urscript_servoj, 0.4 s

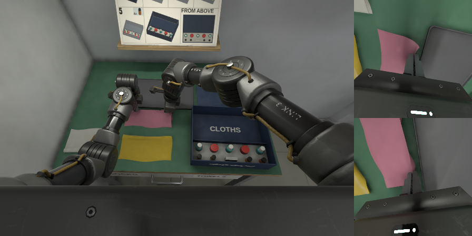R joints 71 -13 -118 40 -51 7 61, 575 48 27, 6 17 -98, 100 -3 6, 2. L joints 27 -1 -13 72 11 -96 86, 583 211 27, 5 6 -100, 100 -9 5, 2. Torso joints 860. Base. Head 0 60. Camera 117 0 739, 50 0 -87, 0 -100 0
servoj([1.2474, -0.2260, -2.0509, 0.7019, -0.8921, 0.1193, 1.0679]) # right
rq_move(251) # right
servoj([0.4645, -0.0108, -0.2267, 1.2562, 0.1940, -1.6771, 1.5038]) # left
rq_move(250) # left
set_torso([0.860])
set_base([0.000, 0.000, 0.0000])
set_head([0.0008, 1.0456])

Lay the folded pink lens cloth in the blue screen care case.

servoj([1.2545, -0.2131, -2.0420, 0.7240, -0.8795, 0.0798, 1.0789]) # right
rq_move(254) # right
servoj([0.4760, -0.0083, -0.2320, 1.2487, 0.2009, -1.6573, 1.5116]) # left
rq_move(255) # left
set_base([0.000, 0.000, -0.0006])
set_head([0.0032, 1.0463])
